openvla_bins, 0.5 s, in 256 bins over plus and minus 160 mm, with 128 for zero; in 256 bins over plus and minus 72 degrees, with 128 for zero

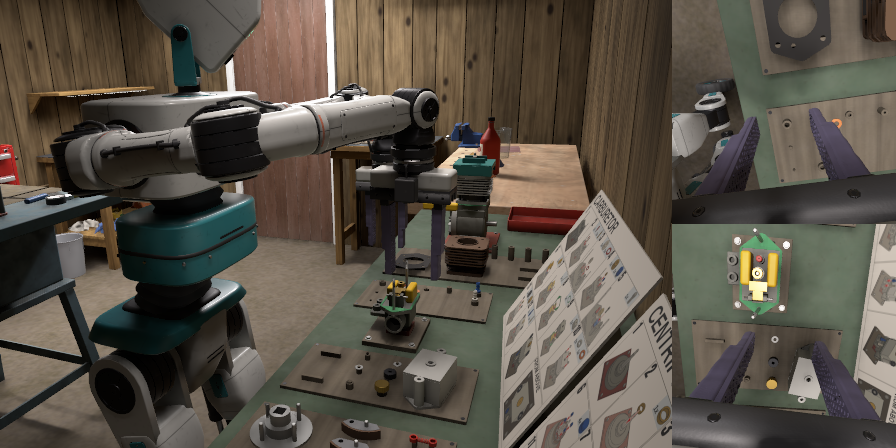R 126 73 896, 3 96 28, 90 9 -42, 66. L 116 38 1238, 3 96 28, 93 7 -35, 58. Base. Camera 480, -3 -96 -28

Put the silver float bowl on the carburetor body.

138 173 60 128 135 131 131 128 128 128 128 128 128 115 128 128 128
